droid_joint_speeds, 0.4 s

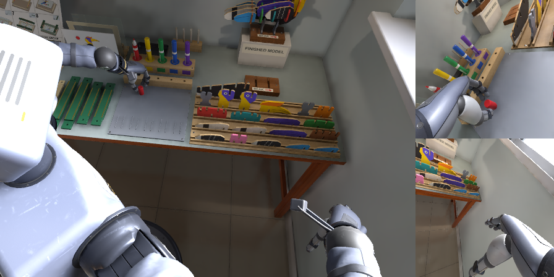R joints 2 127 -25 123 86 -20 39, 436 -427 995, 0 0 -100, 100 0 0, 96, tips 15 -12 123, 21 106 124, 4 106 125, -13 107 122, -28 104 102. L joints 37 78 -57 112 43 -49 52, 494 387 833, 0 0 -100, -100 -8 0, 26, tips 15 -26 125, 24 -67 125, 6 -67 126, -10 -40 66, -22 -39 60. Torso joints 674. Base. Camera 79 -320 1649, 44 34 -83, 69 -72 6

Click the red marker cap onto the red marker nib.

[0.00, 0.00, 0.00, 0.00, 0.00, 0.00, 0.00, 0.00, 0.000, 0.000, 0.000, 0.000, 0.000, 0.000, 0.000, 0.000, 0.000, 0.000, 0.000, 0.000, 0.000, 0.000, 0.000, -0.04, -0.03, -0.01, -0.04, -0.06, 0.04, 0.03, 0.92, 0.000, -0.014, 0.000, 0.000, 0.021, 0.001, 0.000, 0.014, 0.000, 0.000, 0.000, 0.000, 0.000, 0.000, 0.000, 0.000, 0.000, 0.000, 0.000]
